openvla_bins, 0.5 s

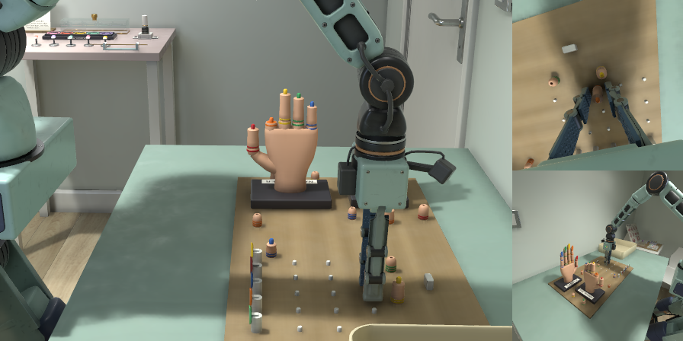R 157 147 1058, -1 94 35, 0 35 -94, 30. Base. Camera 546, 0 -94 -35

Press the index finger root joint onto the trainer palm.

128 128 128 128 128 128 0 128 128 128
